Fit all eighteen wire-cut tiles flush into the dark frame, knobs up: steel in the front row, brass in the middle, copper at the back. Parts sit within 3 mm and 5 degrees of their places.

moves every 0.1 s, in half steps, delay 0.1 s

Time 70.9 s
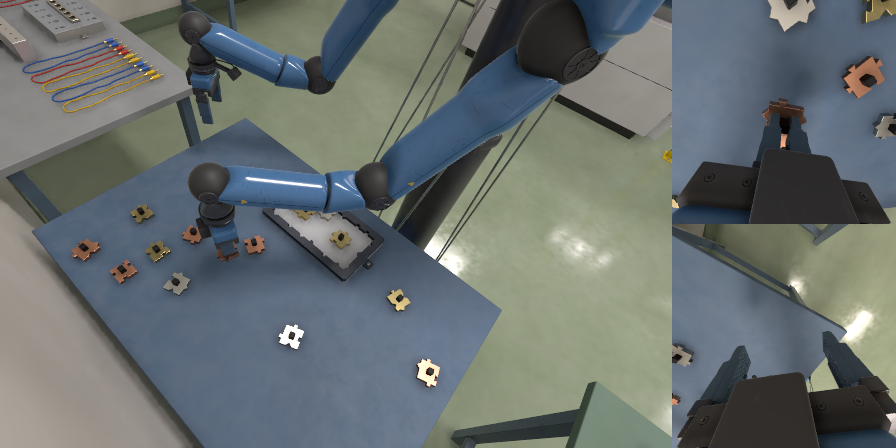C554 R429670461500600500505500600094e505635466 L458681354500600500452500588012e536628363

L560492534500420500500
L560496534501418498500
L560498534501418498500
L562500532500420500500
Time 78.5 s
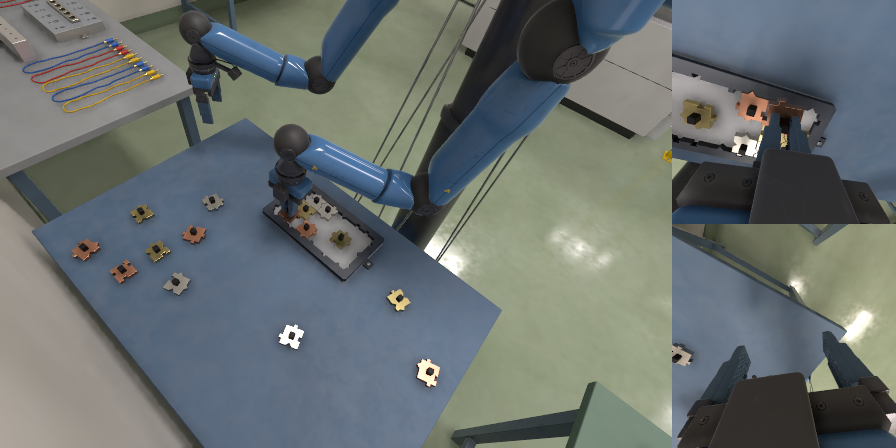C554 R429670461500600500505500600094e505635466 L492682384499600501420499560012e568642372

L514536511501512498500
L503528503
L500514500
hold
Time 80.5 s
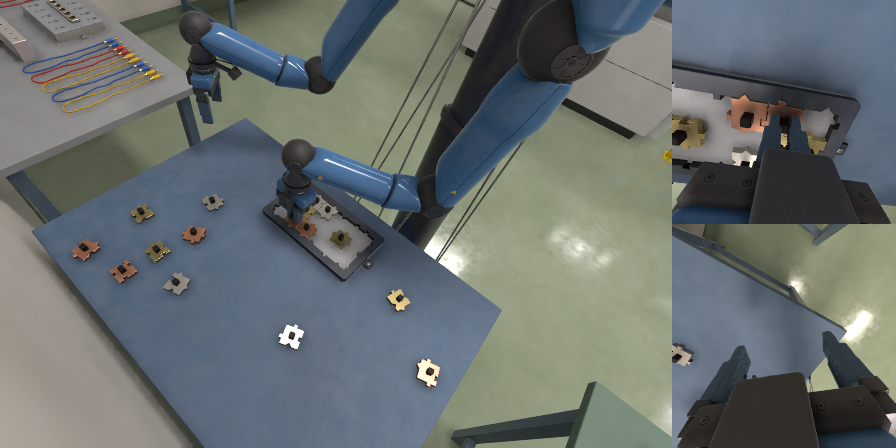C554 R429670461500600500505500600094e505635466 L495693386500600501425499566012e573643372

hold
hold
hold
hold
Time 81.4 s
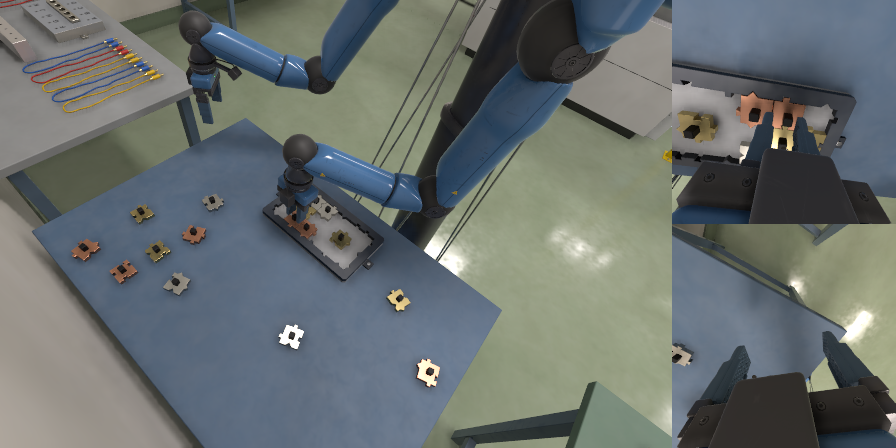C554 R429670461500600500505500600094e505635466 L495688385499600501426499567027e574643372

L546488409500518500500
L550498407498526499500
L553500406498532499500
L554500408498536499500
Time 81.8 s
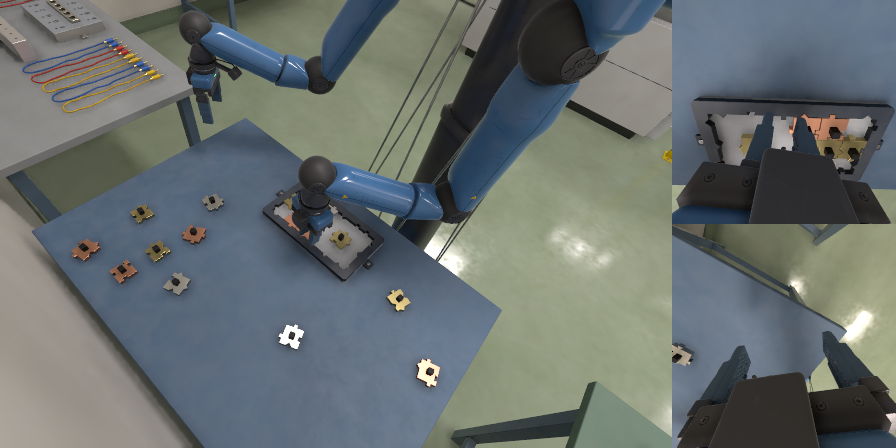C554 R429670461500600500505500600094e505635466 L506685364499600501438499578027e583644370

L558500410498536499500
L559500411497536500500
L561502413497538500500
L565502414498538499500
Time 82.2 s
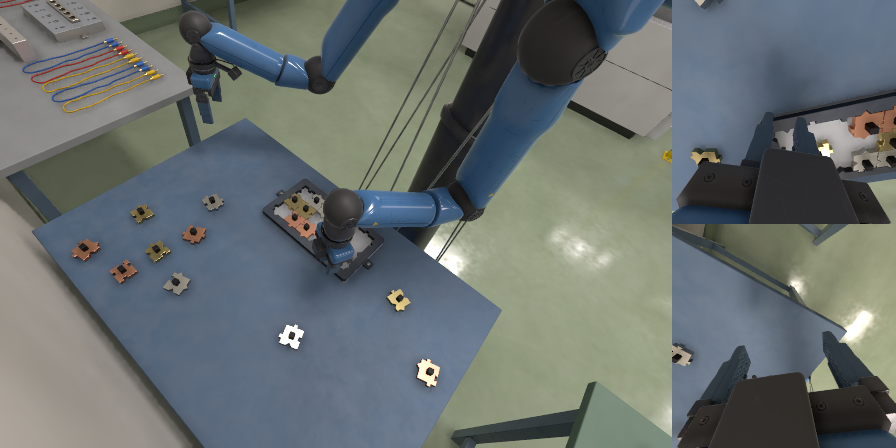C554 R429670461500600500505500600094e505635466 L519685344499600501462498592027e592643372

L567500415498536499500
L567500418498536499500
L568500419497536497500
L573500420496536499500
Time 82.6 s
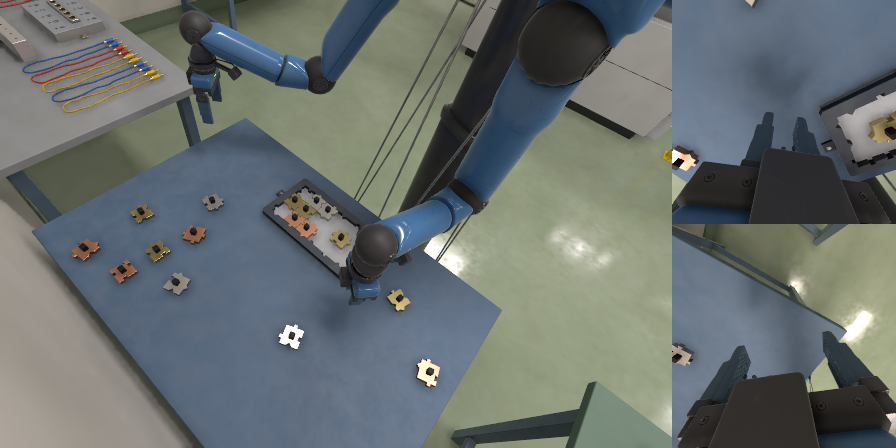C554 R429670461500600500505500600094e505635466 L534685326499600502489498599027e594643375

L574500421497538500500
L575500424498538499500
L578502427497536497500
L581502429497534497500
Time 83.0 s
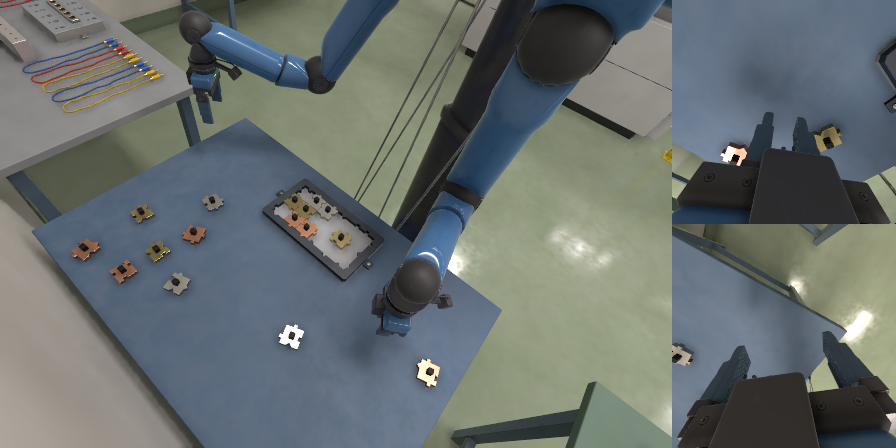C554 R429670461500600500505500600094e505635466 L548685311499600501514499599027e590643376

L580500431498530499500
L579500435498524499500
L571506444498516499500
L558512454500510497500
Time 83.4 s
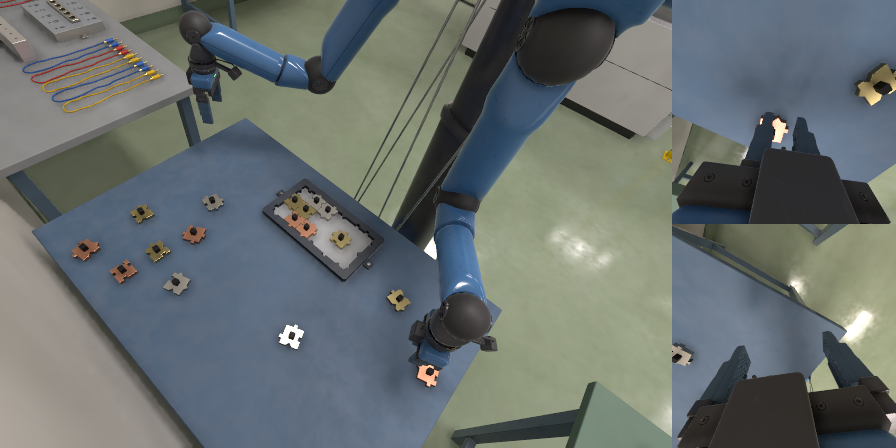C554 R429670461500600500505500600094e505635466 L568685295499600500537500593027e587644371

L540516470
L521518484498502499500
L509512492
hold
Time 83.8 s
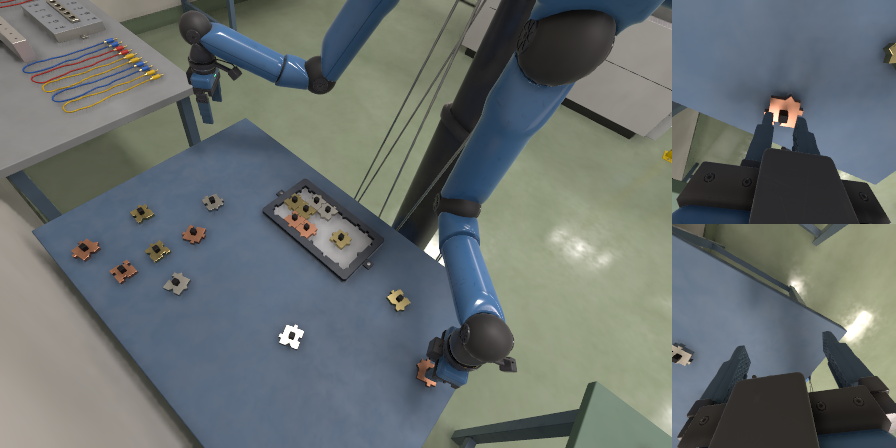C554 R429670461500600500505500600094e505635466 L575689289500600501540500591027e586644367

hold
hold
L500512500
L500526500500500500495
L500528500
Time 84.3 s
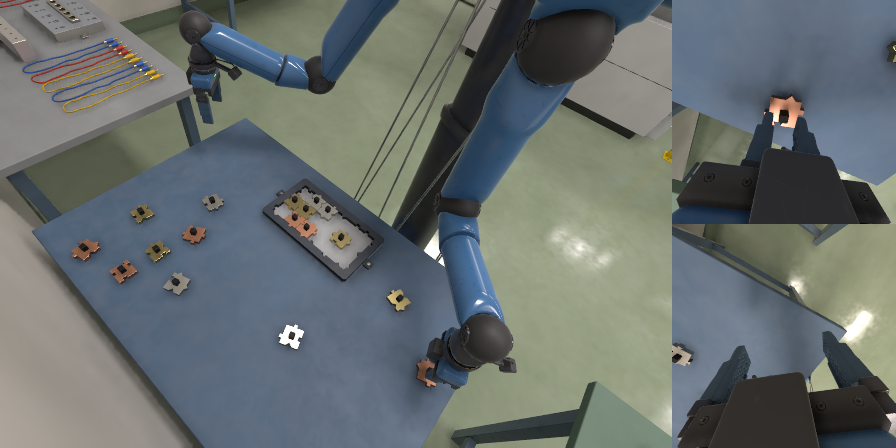C554 R429670461500600500505500600094e505635466 L575690289500600500540500592027e586644367

L500522500
L500512500
L500504500
hold
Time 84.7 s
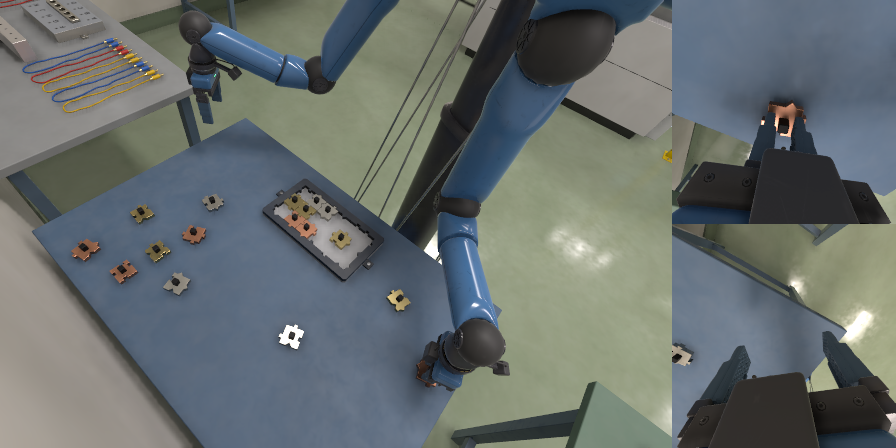C554 R429670461500600500505500600094e505635466 L575695289500600500540500592022e586644368

L502500501500500500477
hold
hold
hold
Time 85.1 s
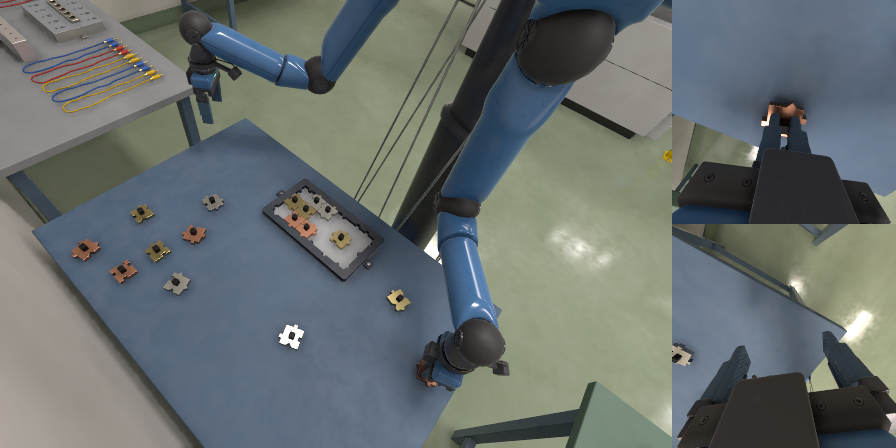C554 R429670461500600500505500600094e505635466 L575695289500600500540500592012e586644368

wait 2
L499476502
L495452503
L479434514498496499500
L459430531500492500500
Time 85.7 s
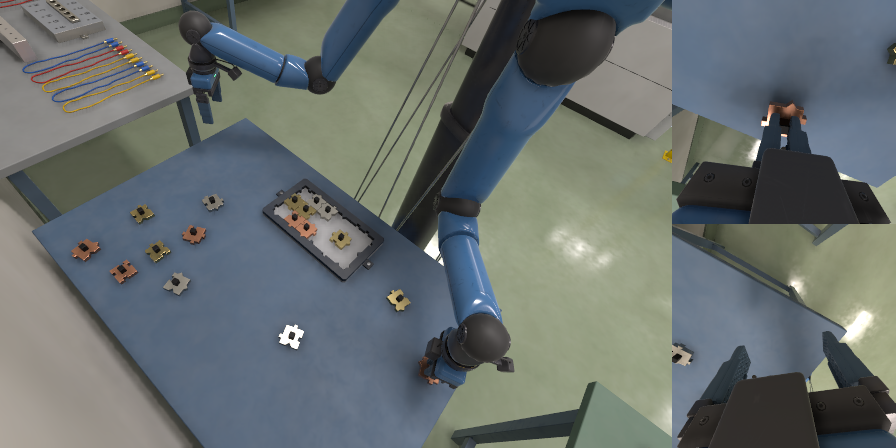C554 R429670461500600500505500600094e505635466 L574688290500600500540500592012e586644368

L438450548500486500500
L425478560500480500500
L420494567502476501500
L422498568502472501500
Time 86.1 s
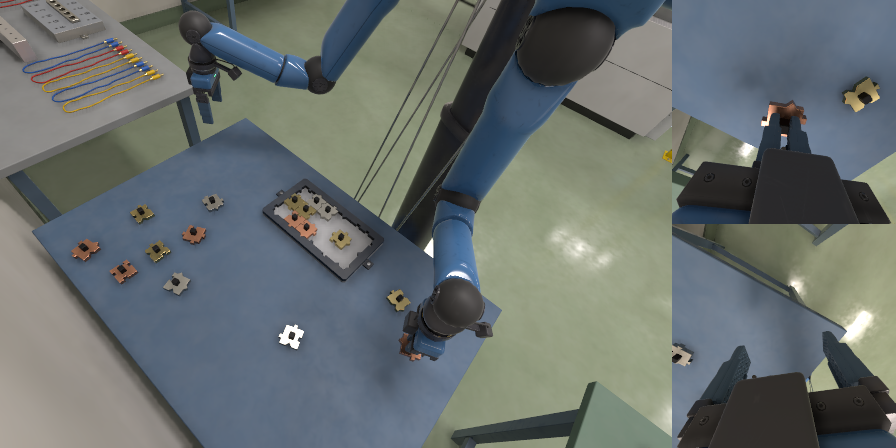C554 R429670461500600500505500600094e505635466 L562680299501600499530501595012e587644372

L423498569502468501500
L424500572502468501500
L425500573500468503500
L427500574500468503500
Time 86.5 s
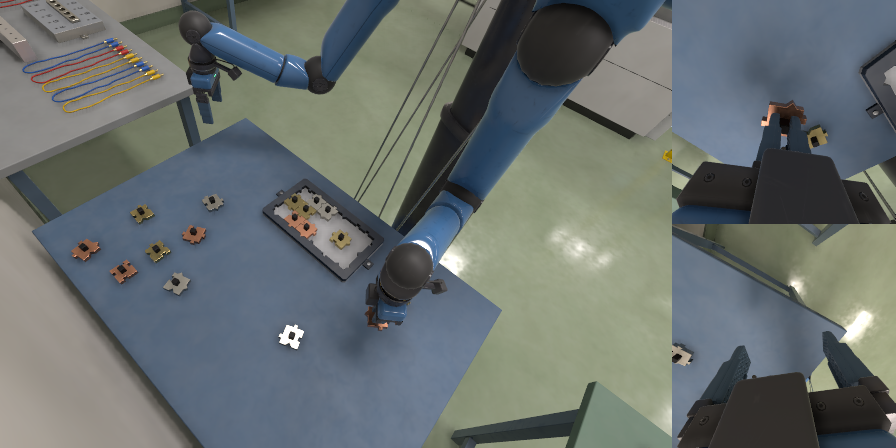C554 R429670461500600500505500600094e505635466 L543679316501600499505500600012e591643375

L428500576502468501500
L430500577502468501500
L430500580502468501500
L432498581502468501500
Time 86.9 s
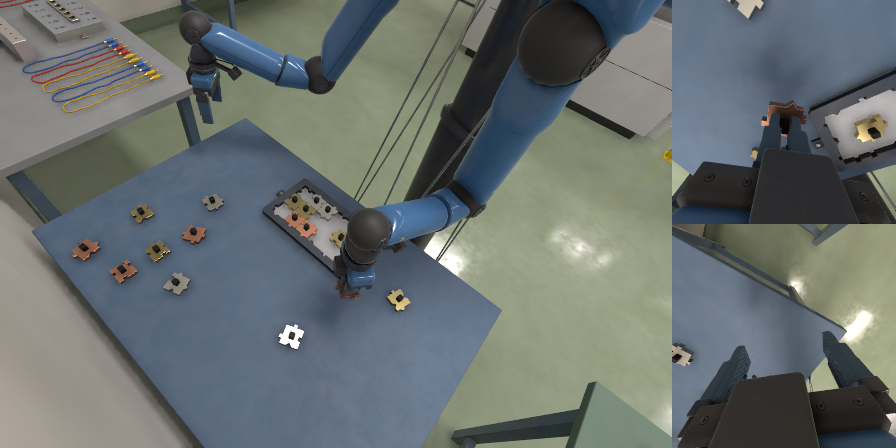C554 R429670461500600500505500600094e505635466 L527680333501600499480501598012e592643374

L434498581502468501500
L437500583502468501500
L438498586502468501500
L439498587502468501500
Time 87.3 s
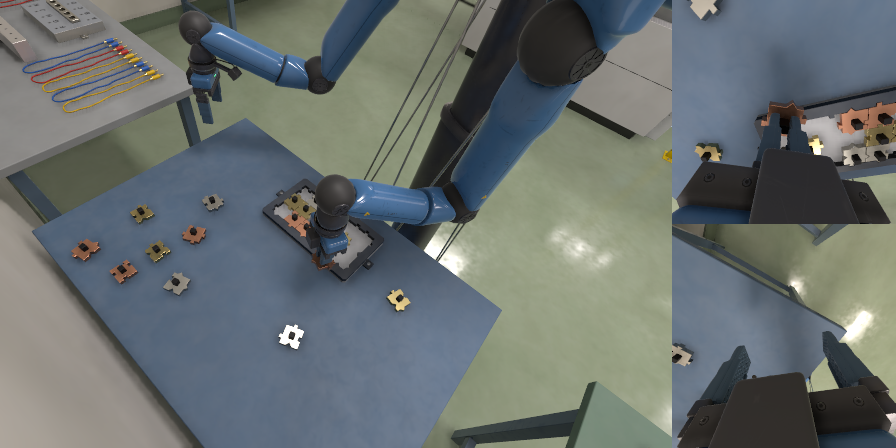C554 R429670461500600500505500600094e505635466 L512680351501600499457501590012e587644370

L441498586502466501500
L442500587502468501500
L445500590502470501500
L447498591502474501500
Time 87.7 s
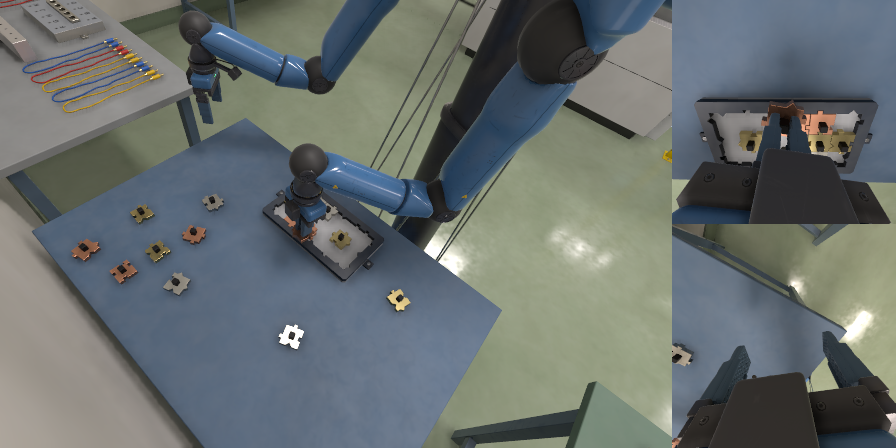C554 R429670461500600500505500600094e505635466 L499680370501600499437501577012e577643370

L450500590502480501500
L453508586502484501500
L464524569502490501500
L475536547
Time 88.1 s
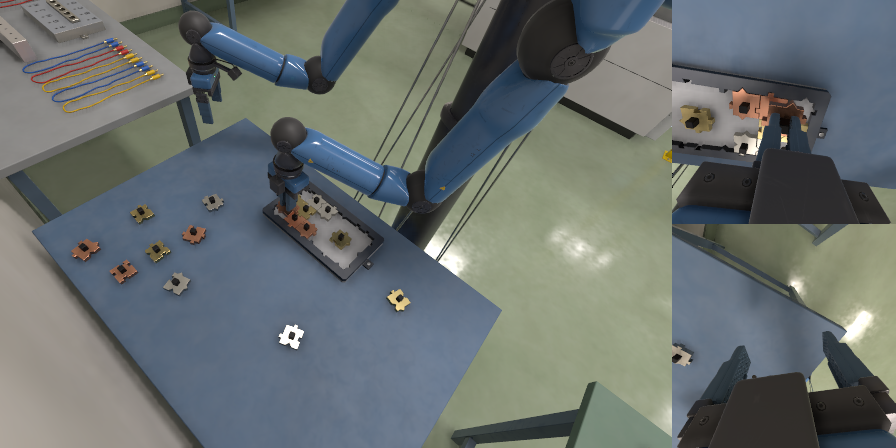C554 R429670461500600500505500600094e505635466 L489681389500600500426500567012e566641373

L487536523502498501500
L498530506
L503516500
L501504498
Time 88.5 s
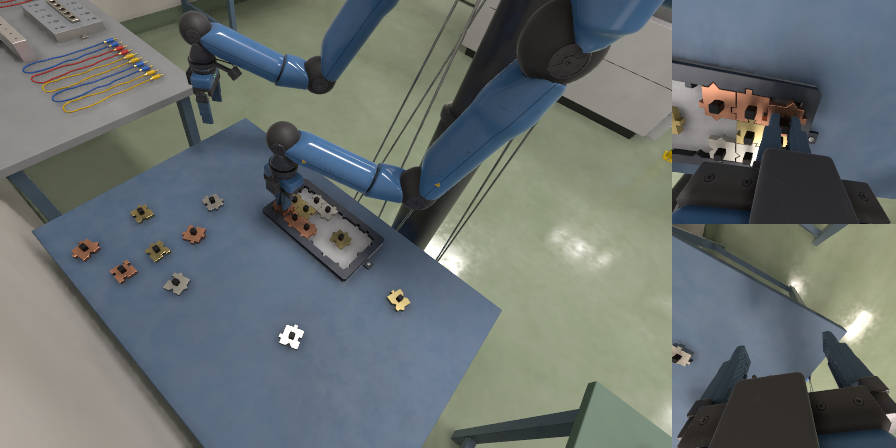C554 R429670461500600500505500600094e505635466 L486688393500600500425500566012e564641375

hold
hold
L499500502
L500504500
L500510500
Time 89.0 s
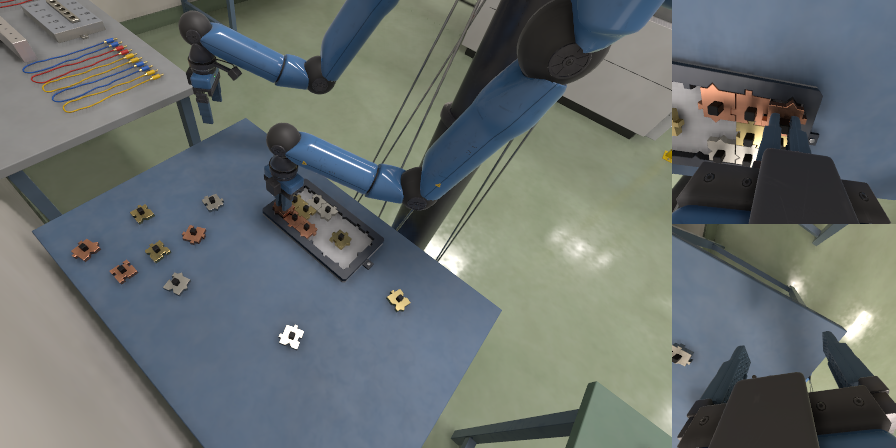C554 R429670461500600500505500600094e505635466 L486689393500600500425500566012e564641375

L500512500
L500512500499500502500
L500510500
L502506501
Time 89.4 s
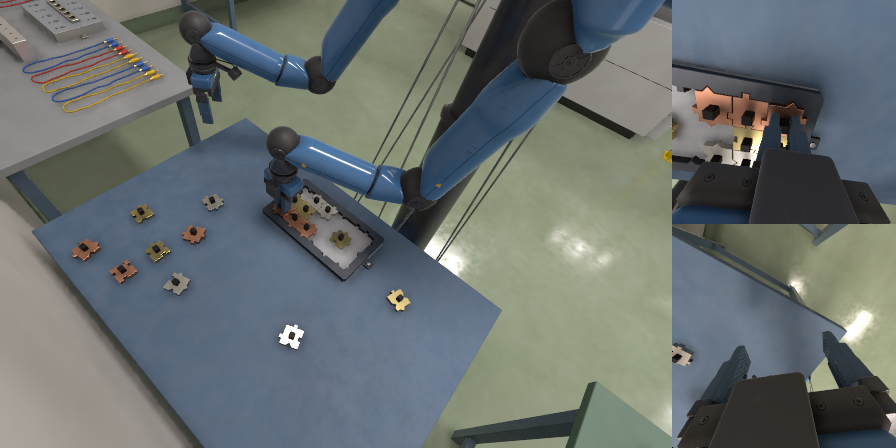C554 R429670461500600500505500600094e505635466 L486692393500600500425500566012e564641375

hold
hold
hold
L500500500500500500515
hold
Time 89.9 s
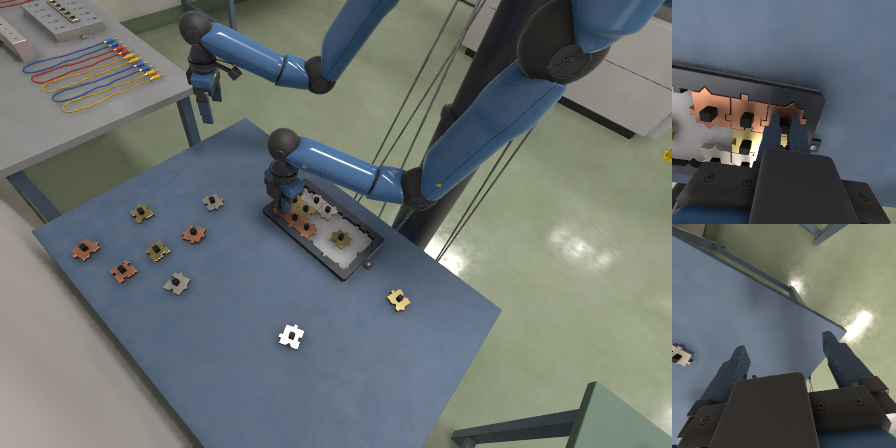C554 R429670461500600500505500600094e505635466 L486693393500600500425500566012e564641375

hold
hold
hold
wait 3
L501478496
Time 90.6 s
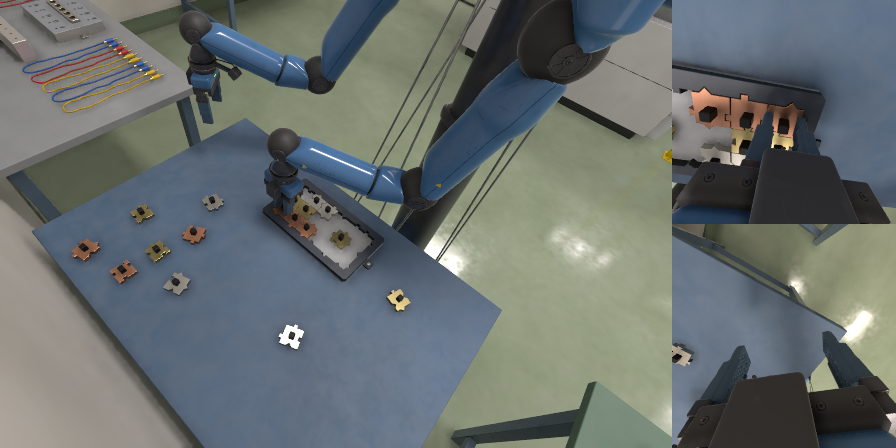C554 R429670461500600500505500600094e505635466 L486693393500600500425500566027e564641375

L503456484500502500500
L508460452500506500500
L513474418498512499500
L517486400497520497500
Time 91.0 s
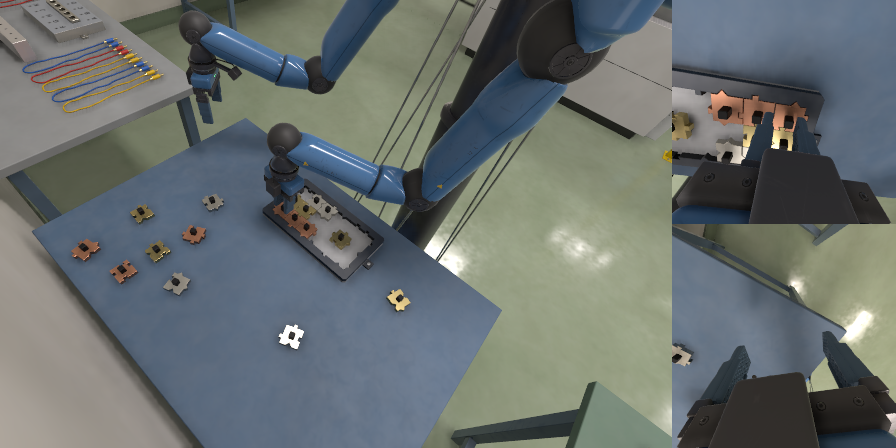C554 R429670462500600500505500600094e505635466 L487687388499600500427500568027e565641374

L518496396496530499500
L516500395496540499500
L516502395494546498500
L516500395493550497500
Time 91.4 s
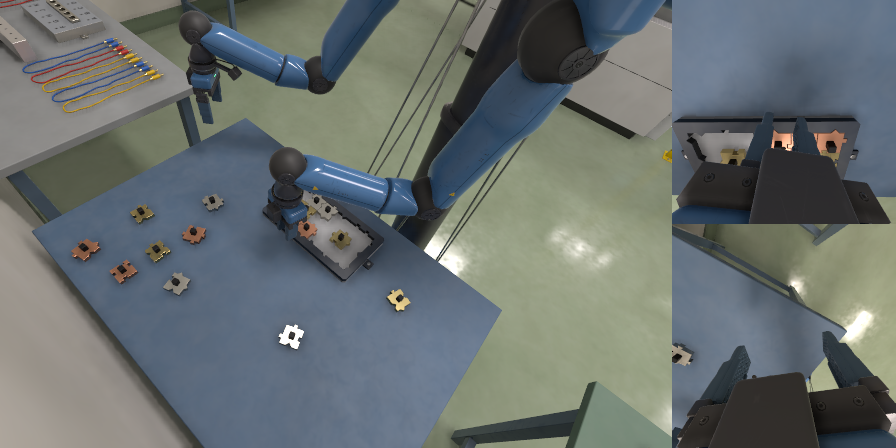C554 R429670461500600500505500600094e505635466 L491685366500600498443501582027e569642369

L516500395493552497500
L516500395493554497500
L516500395493554497500
L516500395494554495500
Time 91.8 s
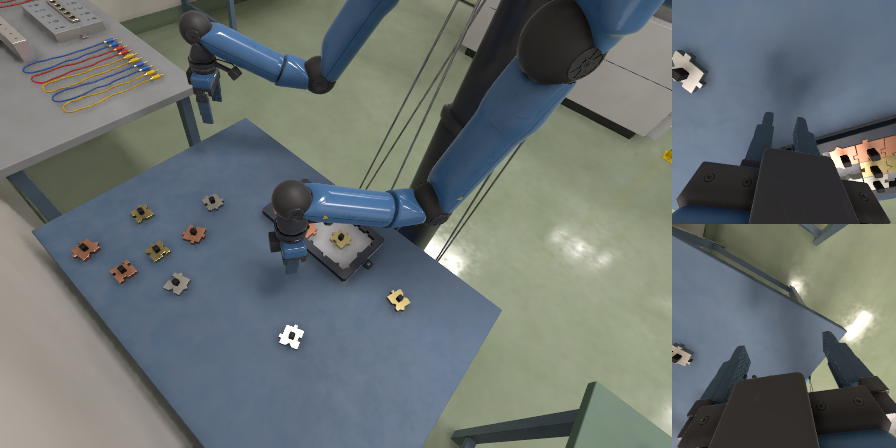C554 R429670461500600500505500600094e505635466 L495685342500600494480506598027e570642366

L516500395494554495500
L515500393492552494500
L515500393492552494500
L516498395494554492500
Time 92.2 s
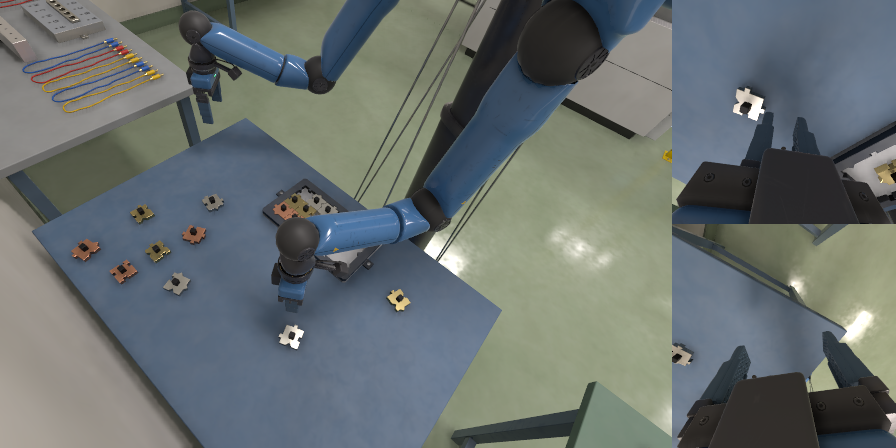C554 R429670461500600500505500600094e505635466 L499685319501599490520510597027e568641361

L516498395494554492500
L515500393494552492500
L515500393494552492500
L516498395493552489500
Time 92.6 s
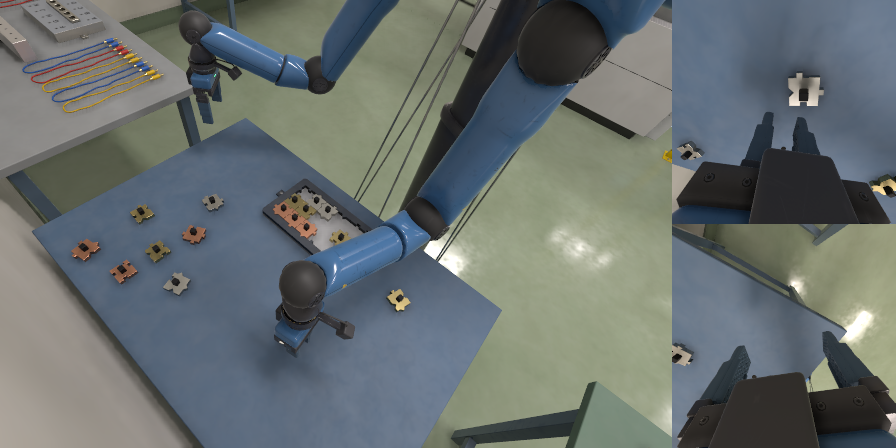C554 R429670461500600500505500600094e505635466 L502685298501599486554511584027e564639352

L516498395493552489500
L515498393493554489500
L515498393493552489500
L515498393495548491500
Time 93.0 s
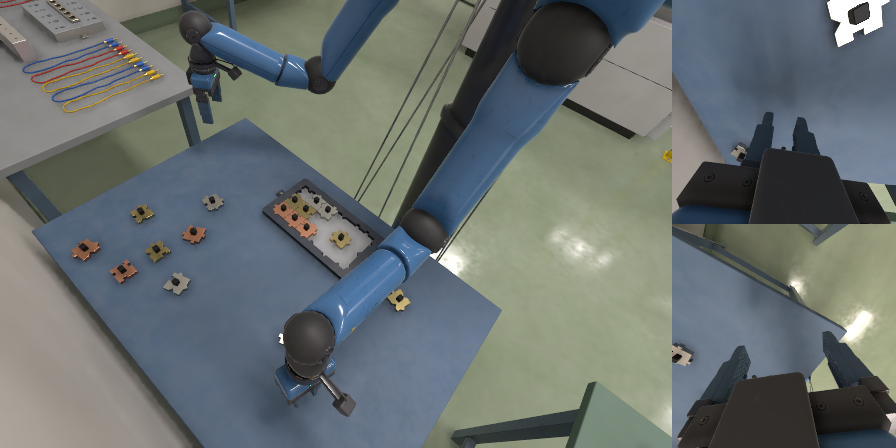C554 R429670461500600500505500600094e505635466 L506685272502598481586508551027e559635341

L516500395495544491500
L515500396495538491500
L514500400495528493500
L511502414497518497500
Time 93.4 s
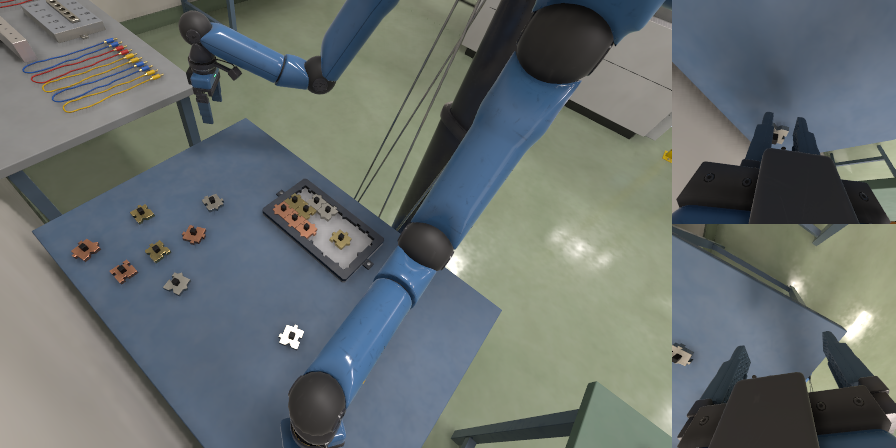C554 R429670461500600500505500600094e505635466 L510685249503597478598502520027e555627327

L510508431498510499500
L507514454498506499500
L503518474
L499512489
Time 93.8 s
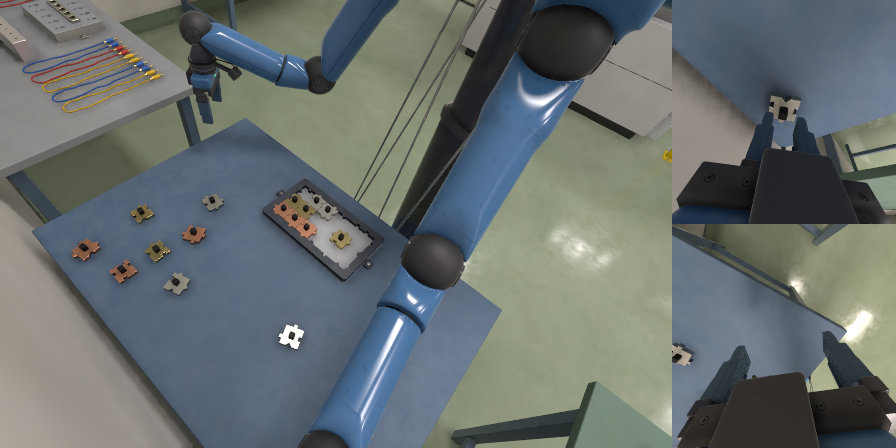C554 R429670461500600500505500600094e505635466 L513687233503597476599500510027e552617315

hold
hold
hold
L502512501
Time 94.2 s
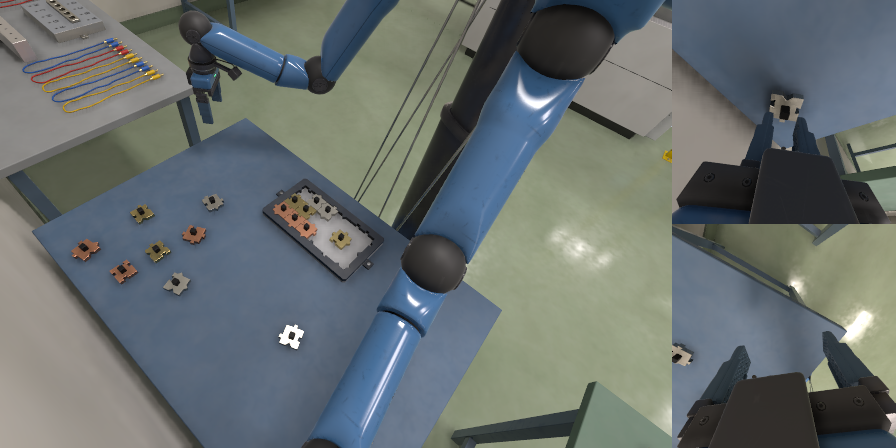C554 R429670461500600500505500600094e505635466 L513689232502597476599500510027e552615313

L500524500500500500495
L500526500
L500522500
L500512500
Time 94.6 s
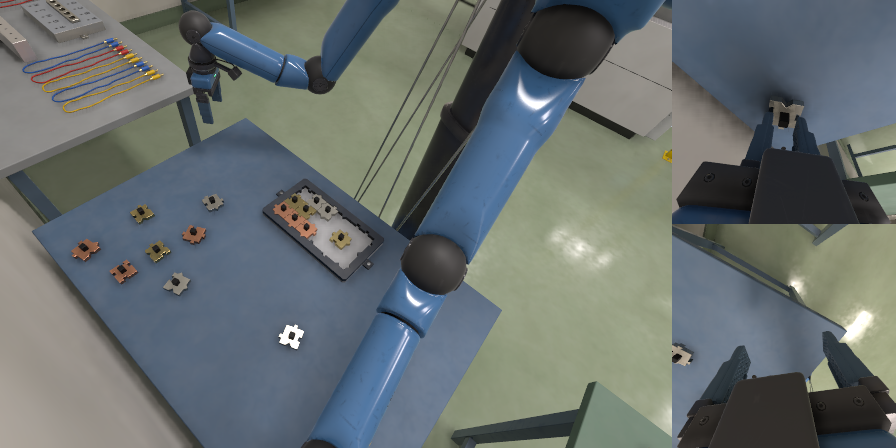C554 R429670461500600500505500600094e505635466 L513693232503597476599500510027e551613312

hold
hold
L502500501500500500477
hold
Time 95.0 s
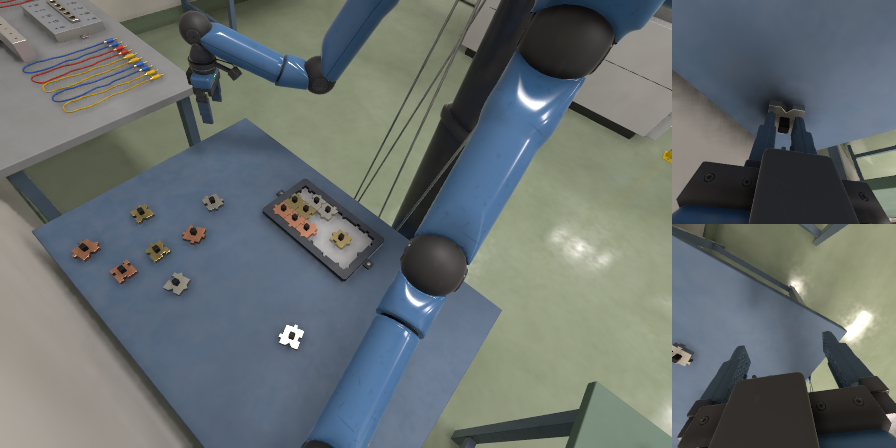C554 R429670461500600500505500600094e505635466 L513694232503597476599500510022e551612311

hold
hold
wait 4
L502500501
hold
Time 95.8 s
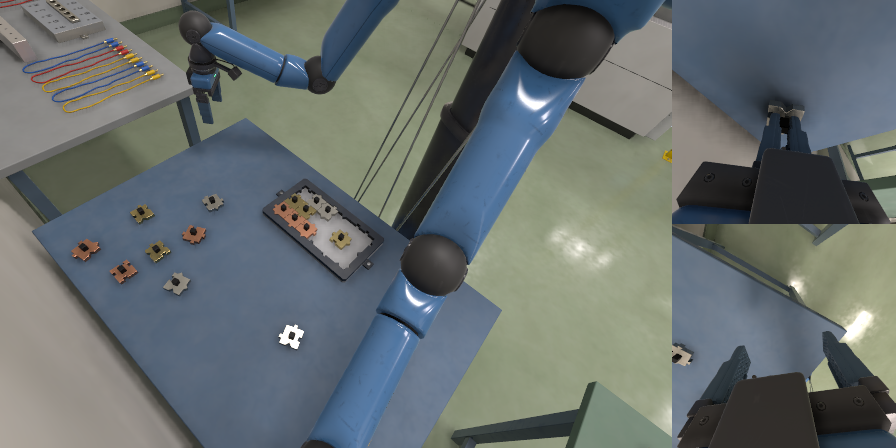C554 R429670461500600500505500600094e505635466 L513695232503597476599500510012e551612311

hold
R500498500
R500490500e501492498 L502492501e500492500
R500474500e503476500 L500476500e500476500
R502460501e500464500 L498456499e502464501
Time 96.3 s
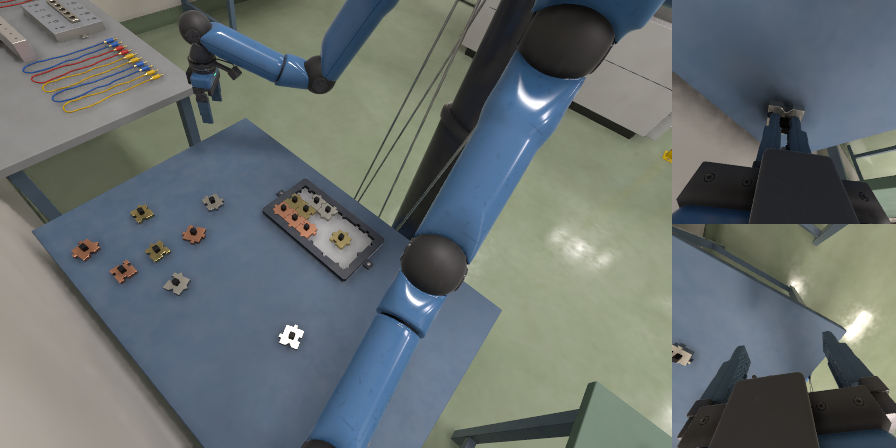C554 R429669461500600500505500600094e505634466 L513694232503597476599500510012e551612311

R502450501e500458500 L500444500e503464505
R502450501e498458499 L502446501e503464505
R502456501e500460500 L500454500e502462501
R500462500e501462498 L500460500e500462500
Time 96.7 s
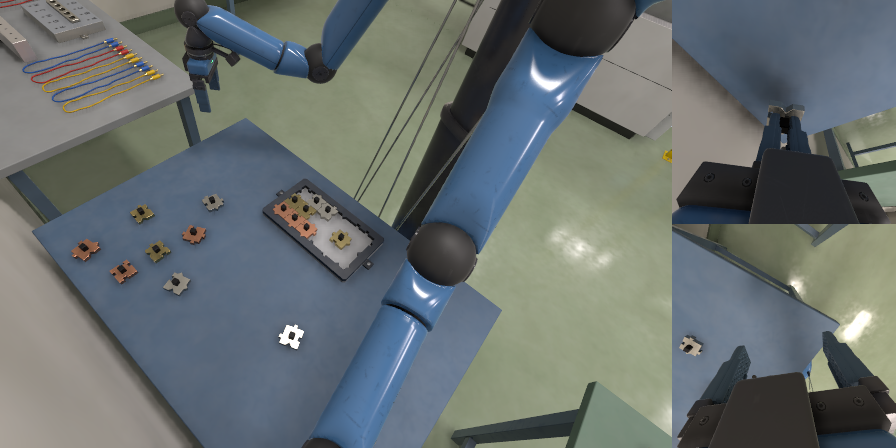C554 R429659461500600500505500600094e504625466 L513684232503597476599500510012e551604312

R500464500e501462498 L500462500e500462500
R500466500e503462500 L500466500e498458499
R500478500e506466499 L500476500e497458495
hold
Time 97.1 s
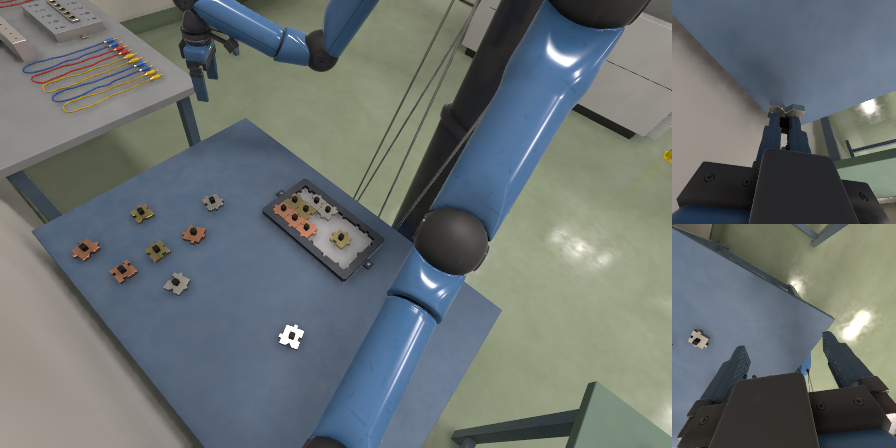C554 R429650461500600500505500600094e505617466 L513676232503597476599500510012e551595312

R502500501
hold
hold
hold
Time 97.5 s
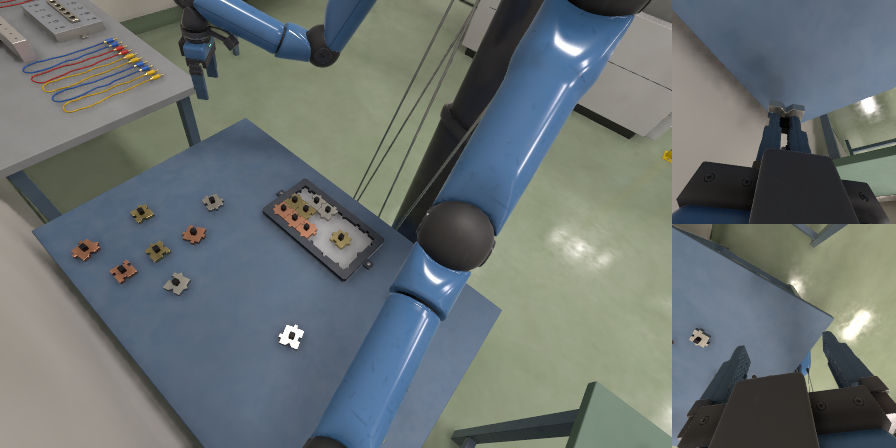C554 R429650461500600500505500600094e505615466 L513674232503597476599500510012e551592311

L499498527
L497500557
L497502583500498500500
L495500599500494500500
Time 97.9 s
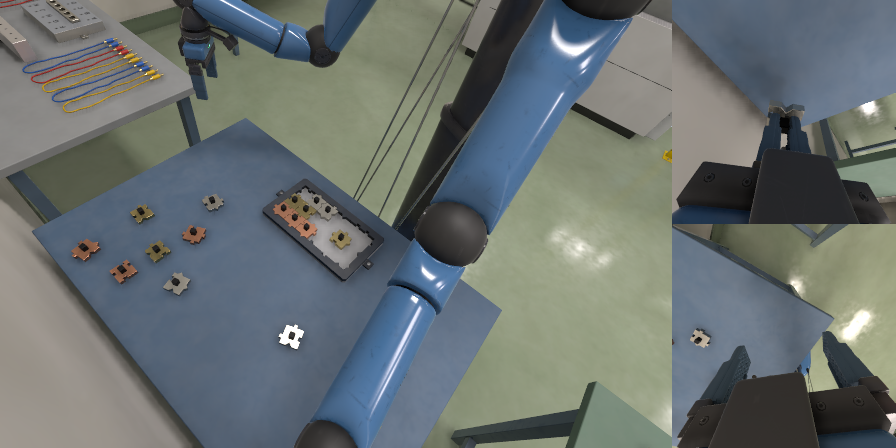C554 R429650461500600500505500600094e505615466 L512675236503597476599500510012e553599318

L494500606500492500500
L494502606500490500500
L495504607500486500500
L495504607501484498500
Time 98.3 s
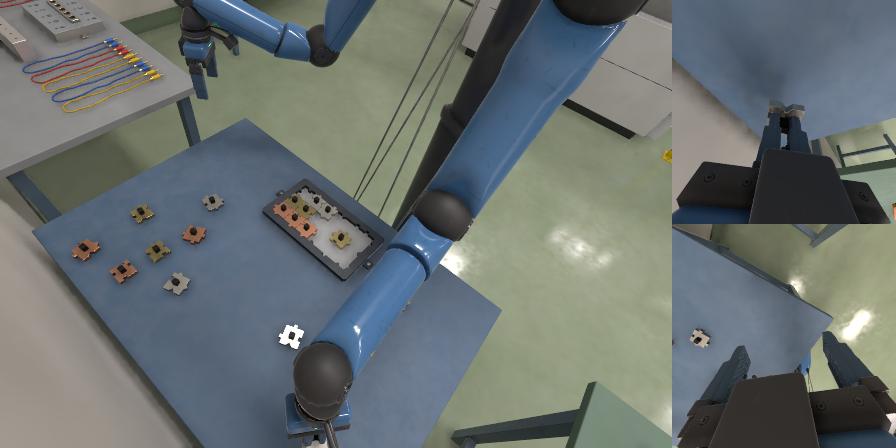C554 R429650461500600500505500600094e505615466 L511675258503597476599500515012e559613337

L494502606501484498500
L494502606500484500500
L494502606500484500500
L494502606502484501500
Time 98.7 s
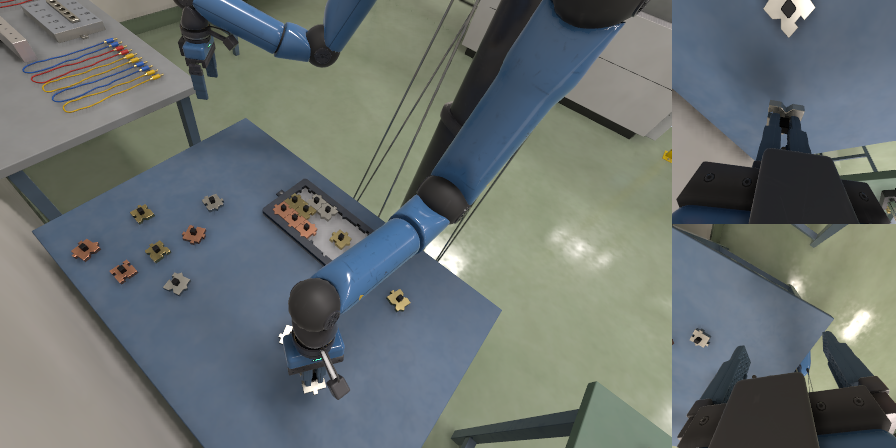C554 R429650461500600500505500600094e505615466 L509676284507597476596500528012e565619351

L493504607502484501500
L494504609501484498500
L495502607501484498500
L494504606502484501500
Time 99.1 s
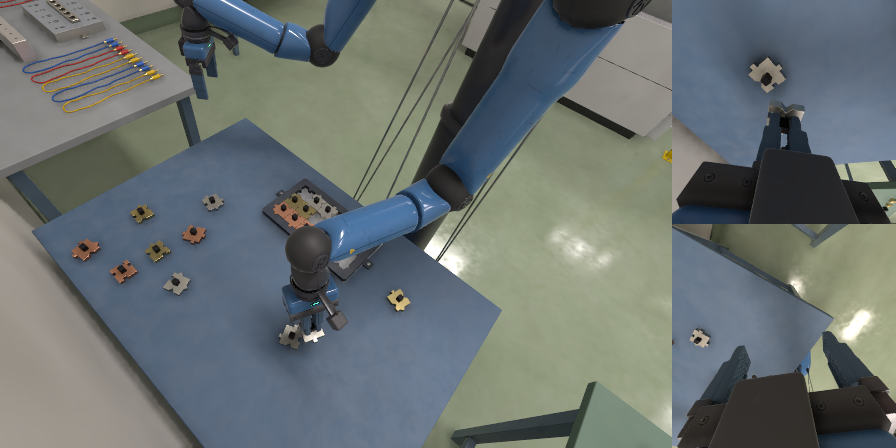C554 R429650461500600500505500600094e505615466 L508676308510597477592500539012e572622361

L493504607502484501500
L493502607501484498500
L493502607501484498500
L493502607502484501500
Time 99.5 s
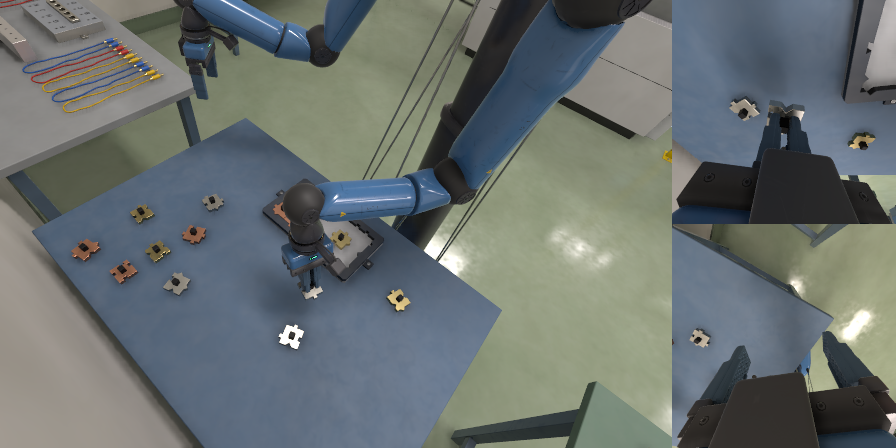C554 R429650461500600500505500600094e505615466 L507677329512597478587500549012e576623367

L493504607502484501500
L494504609501484498500
L493502607501484498500
L493502607502484501500
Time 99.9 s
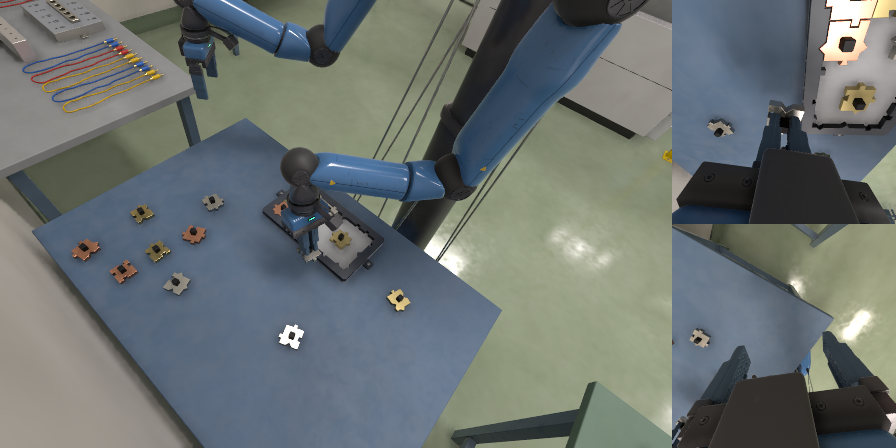C554 R429650461500600500505500600094e505615466 L505678355515597480580500560012e576623369

L493502607502484501500
L493504610503484500500
L491504609501486498500
L491502609501488498500
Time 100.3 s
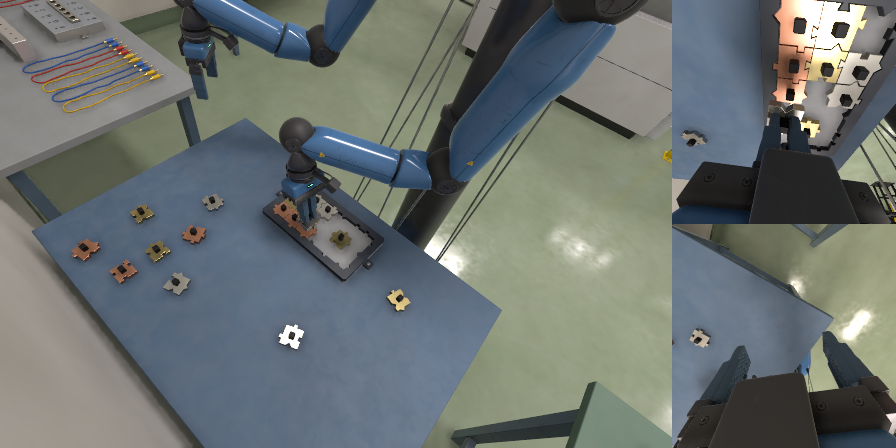C554 R429650461500600500505500600094e505615466 L503678379517597482572500569012e572622373

L493504607502490501500
L492510602502492501500
L494524580
L496538556
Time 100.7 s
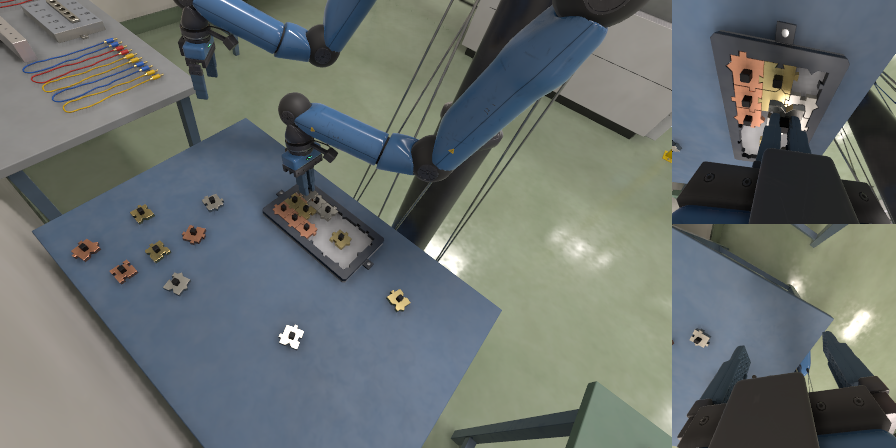C554 R429650461500600500505500600094e505615466 L502680402518597483567501574012e564620380

L497538529
L498530509
L500518500
hold
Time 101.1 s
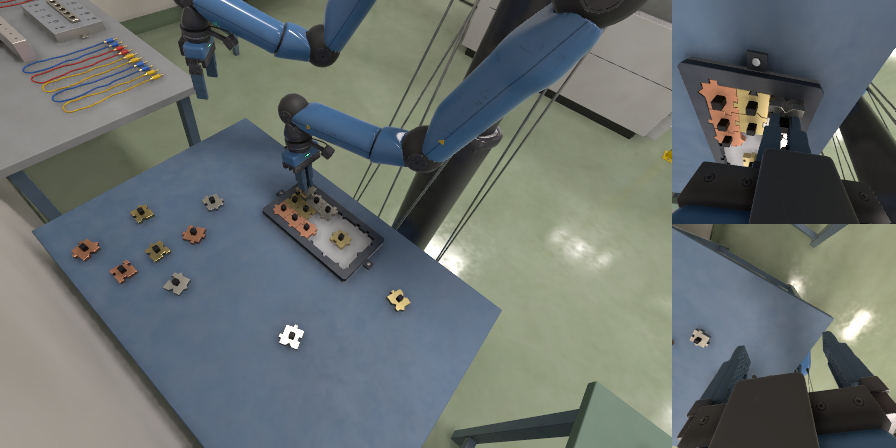C554 R429650461500600500505500600094e505615466 L501688410518597484566500575012e561619383

hold
hold
hold
hold
L499498502
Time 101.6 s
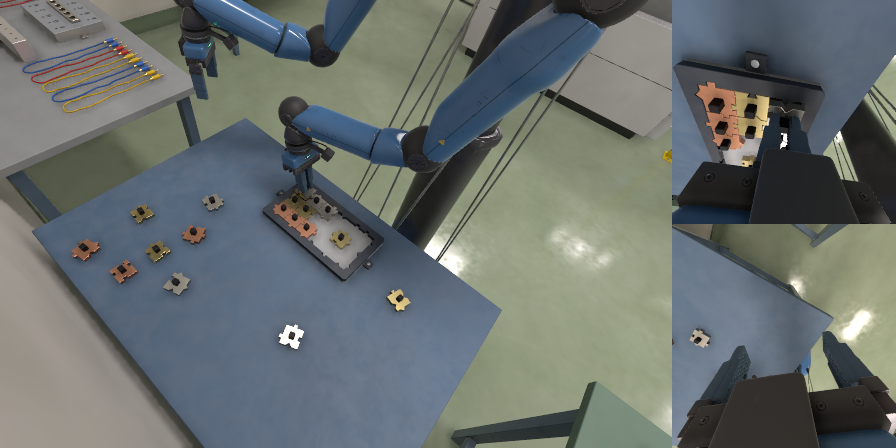C554 R429650461500600500505500600094e505615466 L501689410518597484566500575012e561619383

hold
hold
L500498500
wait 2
L501500498
L501504498
L501510498
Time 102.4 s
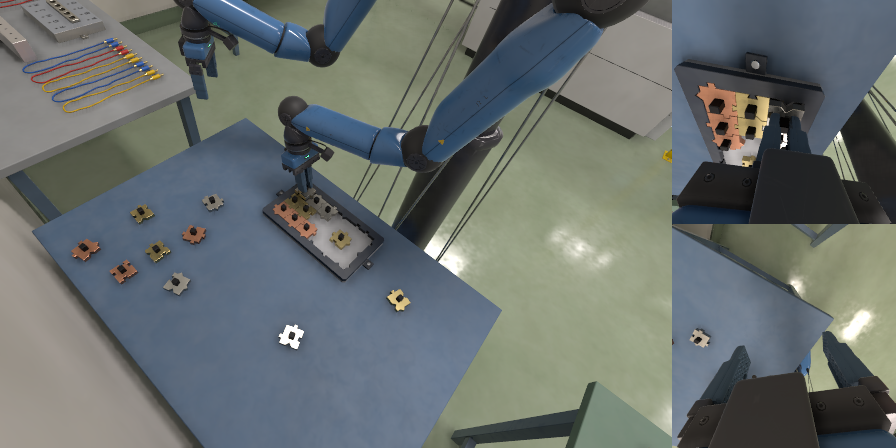C554 R429650461500600500505500600094e505615466 L501689410518597484566500575012e561619383

L500512500
L500512500
L500510500
L500506500
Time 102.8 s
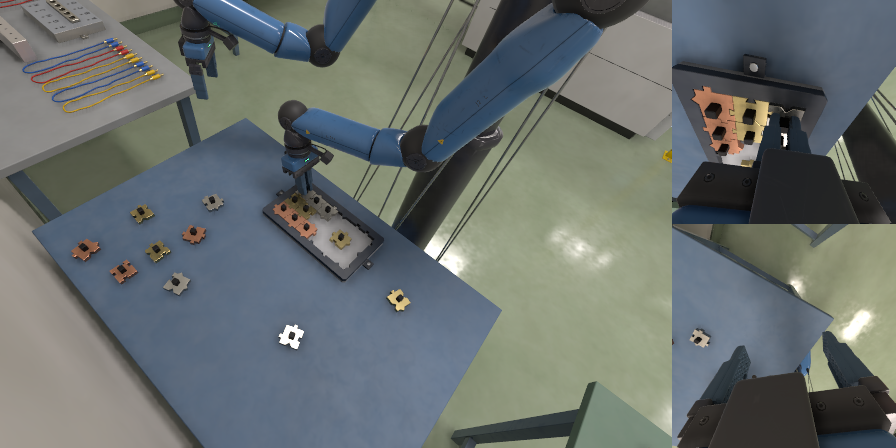C554 R429650461500600500505500600094e505615466 L501691409518597484566500575012e560619383

hold
hold
L502500501500500500515
hold
hold
